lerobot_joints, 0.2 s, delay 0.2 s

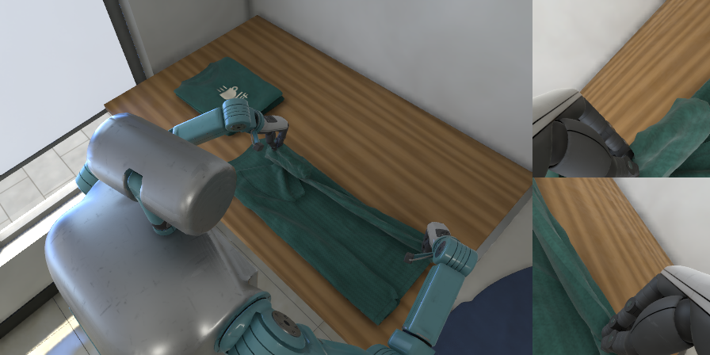R joints 39 33 -20 83 51 -67 -19, 585 -282 864, 4 3 -100, 86 51 5, 0, tips 17 40 125, 22 48 125, 5 49 126. L joints 40 37 -32 116 30 -87 36, 520 211 942, 4 -1 -100, -99 10 -4, 0, tips 13 -38 125, 17 -50 125, 3 -49 126. Torso joints 312. Base. Camera -30 -389 1888, 38 46 -80, 72 -69 -6
{"right_j1.pos": 38.7, "right_j2.pos": 32.7, "right_j3.pos": -19.5, "right_j4.pos": 82.9, "right_j5.pos": 51.4, "right_j6.pos": -66.9, "right_j7.pos": -18.7, "right_grip.pos": 0, "right_thumb_x.pos": 16.6, "right_thumb_y.pos": 40.0, "right_thumb_z.pos": 125.3, "right_index_x.pos": 22.4, "right_index_y.pos": 47.8, "right_index_z.pos": 124.9, "right_middle_x.pos": 5.1, "right_middle_y.pos": 49.3, "right_middle_z.pos": 126.4, "left_j1.pos": 40.2, "left_j2.pos": 36.6, "left_j3.pos": -32.0, "left_j4.pos": 116.2, "left_j5.pos": 29.6, "left_j6.pos": -87.0, "left_j7.pos": 35.7, "left_grip.pos": 0, "left_thumb_x.pos": 12.5, "left_thumb_y.pos": -38.3, "left_thumb_z.pos": 125.3, "left_index_x.pos": 17.1, "left_index_y.pos": -50.5, "left_index_z.pos": 125.4, "left_middle_x.pos": 3.0, "left_middle_y.pos": -49.4, "left_middle_z.pos": 125.7, "t1.pos": 312.4, "forward.pos": 0.0, "left.pos": 0.0, "turn_left.pos": 0.0}

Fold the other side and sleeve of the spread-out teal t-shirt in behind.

{"right_j1.pos": 41.1, "right_j2.pos": 31.3, "right_j3.pos": -20.3, "right_j4.pos": 82.9, "right_j5.pos": 46.2, "right_j6.pos": -68.7, "right_j7.pos": -11.8, "right_grip.pos": 0, "right_thumb_x.pos": 17.2, "right_thumb_y.pos": 59.5, "right_thumb_z.pos": 117.9, "right_index_x.pos": 20.2, "right_index_y.pos": 38.8, "right_index_z.pos": 121.1, "right_middle_x.pos": 5.1, "right_middle_y.pos": 41.6, "right_middle_z.pos": 122.4, "left_j1.pos": 50.2, "left_j2.pos": 30.7, "left_j3.pos": -33.3, "left_j4.pos": 104.1, "left_j5.pos": 30.1, "left_j6.pos": -89.0, "left_j7.pos": 32.7, "left_grip.pos": 0, "left_thumb_x.pos": 16.8, "left_thumb_y.pos": -58.8, "left_thumb_z.pos": 117.9, "left_index_x.pos": 19.1, "left_index_y.pos": -36.6, "left_index_z.pos": 120.1, "left_middle_x.pos": 4.2, "left_middle_y.pos": -43.7, "left_middle_z.pos": 122.7, "t1.pos": 312.4, "forward.pos": -0.1, "left.pos": 0.0, "turn_left.pos": 0.0}
